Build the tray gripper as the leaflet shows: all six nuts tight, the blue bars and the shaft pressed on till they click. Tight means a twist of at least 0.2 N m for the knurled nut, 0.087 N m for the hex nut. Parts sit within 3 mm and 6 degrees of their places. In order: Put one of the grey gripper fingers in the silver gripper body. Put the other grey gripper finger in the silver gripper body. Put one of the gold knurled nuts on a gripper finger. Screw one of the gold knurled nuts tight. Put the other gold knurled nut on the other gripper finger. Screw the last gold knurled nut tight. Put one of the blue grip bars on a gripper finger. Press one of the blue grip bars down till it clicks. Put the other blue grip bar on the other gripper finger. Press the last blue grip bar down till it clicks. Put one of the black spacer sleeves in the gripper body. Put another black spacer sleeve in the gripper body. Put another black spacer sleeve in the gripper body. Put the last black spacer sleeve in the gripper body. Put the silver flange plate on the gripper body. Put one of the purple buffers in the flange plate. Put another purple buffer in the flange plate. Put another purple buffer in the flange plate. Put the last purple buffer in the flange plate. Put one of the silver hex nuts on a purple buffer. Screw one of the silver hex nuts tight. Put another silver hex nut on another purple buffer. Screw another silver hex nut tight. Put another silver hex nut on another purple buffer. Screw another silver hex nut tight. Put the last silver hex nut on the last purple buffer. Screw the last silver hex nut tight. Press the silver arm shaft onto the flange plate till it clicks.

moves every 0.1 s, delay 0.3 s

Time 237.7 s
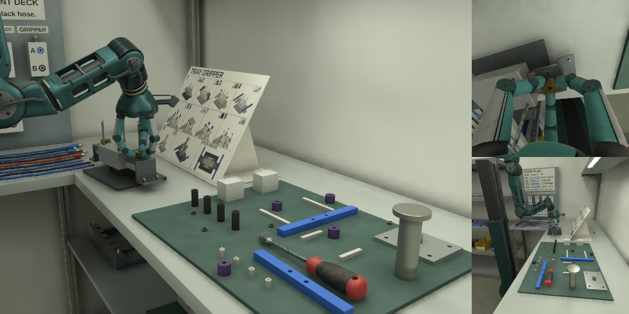C515 R443567519500600500489500401019t500482649i515509649m485509648e387529469

R501500501501524499500i474479478m526480478
Ri474479478m526480478
Ri474479478m526480478
Ri474479478m526480478
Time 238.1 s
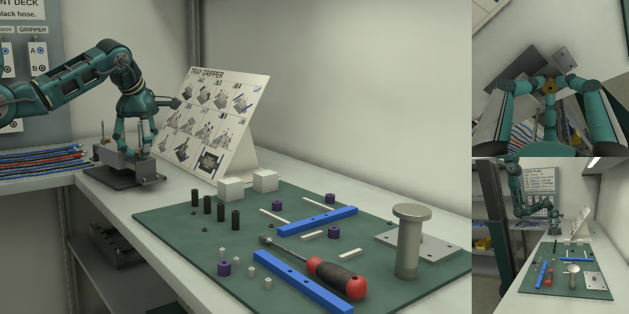C515 R442567519500600500447500415019t500482649i515509649m485509648e383529466

Rt500523486i476480481m524481481
Rt500519489i481483486m519484486
Rt500516491i484484489m516486489
R501500501t500514493i487486491m513487491
R501500501499497500500t500513493i488487492m512488492
R501500501499484500500t500512494i489487493m511488493
R501500501500470500500i490487493m510489493
R501500501500462500500t500513494i491488494m509489494
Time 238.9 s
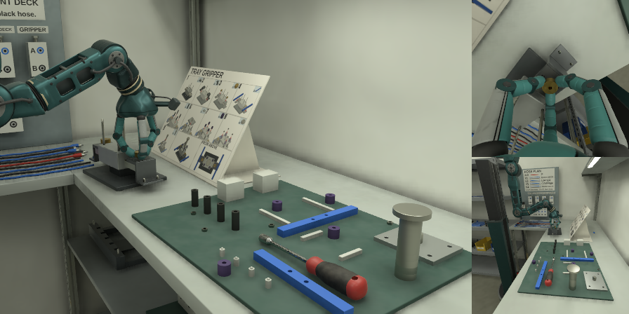C515 R442567519501600501440501420020t500481649i516509650m485509649e382529466

R501500501500463500500t500512494i492488494m508489494
R501500501500475500500i492488494m508490494
Ri493489495m507490495
Rt500511495i493489495m507490495
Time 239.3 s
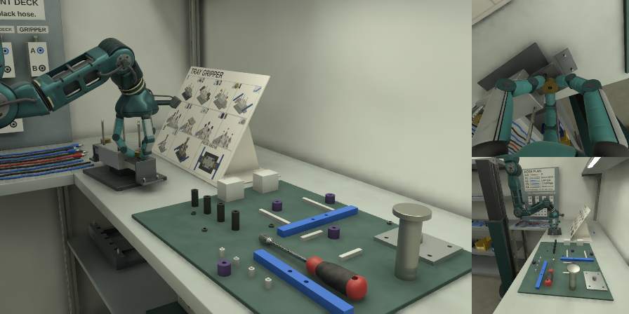C515 R443567519501600500470500405020t500481649i516509650m485509649e384529467

Ri493489495m507490495
Rt500514493i489487492m511488492
Rt500524486i477481482m523482482
Rt500527483i473479477m527480478
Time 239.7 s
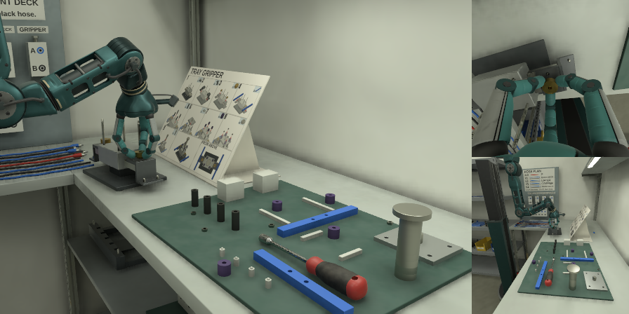C515 R443567519501600500491500400021t500481650i516509650m484509649e387529469

Ri473479477m527480478
R500500501i474479478m526480479
R500500501500500500500i474479478m526480478
R500500501500502500500i474479478m526480479
R500500501500515500500i474479478m526480479
R500500501500529500500i474479478m526480479
R500500501500536500500i474479478m526480478
R500500501501535500500i474479478m526480479
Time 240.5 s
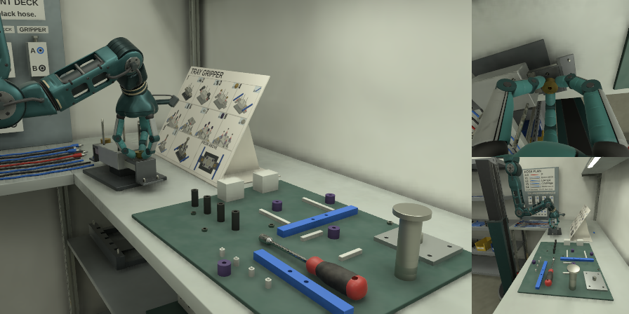C515 R443567519501600500489500401019t500482649i515509649m485509648e387529469

R501500501501523500500i474479478m526480479
R501500501500510500500i474479478m526480479
Ri474479478m526480479
Ri474479478m526480478
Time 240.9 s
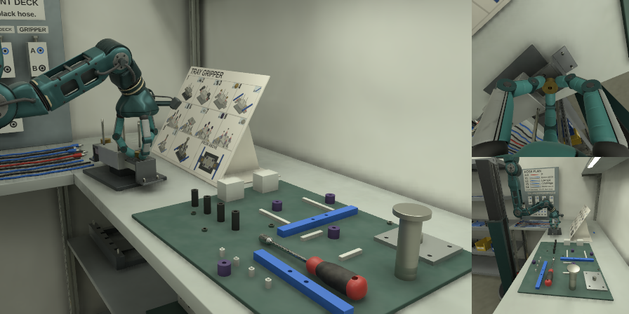C515 R442567519500600500447500415019t500482649i515509649m485509648e383529466

Rt500523486i476480481m524481481
Rt500518490i482483487m518484487
Rt500515492i486485490m514486490
R501500501500499500500t500513493i489487492m511488492
R501500501500496500500t500512494i490488493m510489493
R501500501500484500500t500511495i492488494m508489494
R501500501500470500500t500512494i492488494m508489494
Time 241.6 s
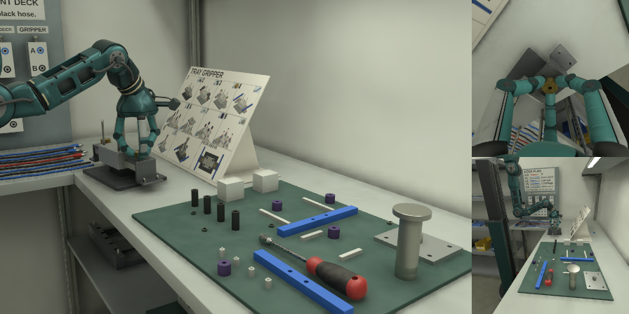C515 R442567519500600500440501420019t500481649i516509649m485509649e382529466

R501500501500462500500i492488494m508490494
R500500501500463500500i492489495m508490495
R500500501500475500500i493489495m508490495
Ri493489495m508490495
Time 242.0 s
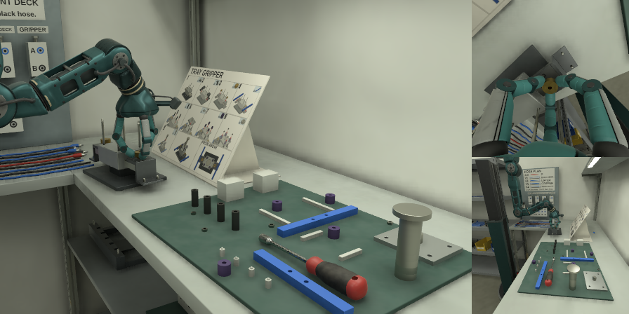C515 R443567519500600500457500409020t500481650i516509650m485509649e384529467

Ri493489495m507490495
Rt500511495i493489495m507490495
Rt500514493i489487492m511488492
Rt500523486i477481482m523482482
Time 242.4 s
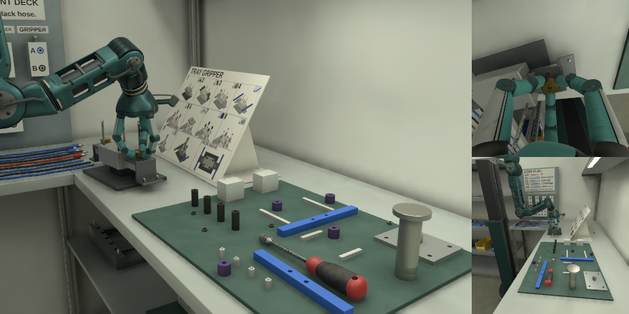C515 R443567519500600500491500400021t500481649i516509650m484509649e387529469

Rt500527483i473479478m527480478
Ri473479477m527480478
Ri473479478m526480479
R500500501500500500500i474479478m526480479
R500500501500503500500i474479478m526480479
R500500501500515500500t500527483i474479478m526480479
R500500501500528500500i474479478m526480478
R500500501500536500500i474479478m526480478
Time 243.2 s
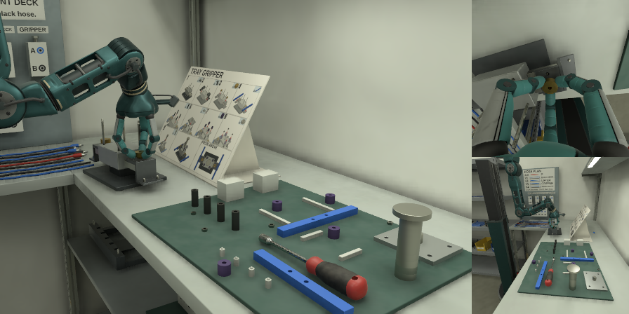C515 R443567519500600500491500400019t500482649i515509649m485509648e387529469

R500500501500535499500i474479478m526480478
R501500501501523499500i474479478m526480478
Ri474479478m526480478
R501500501500502500500i474479478m526480479
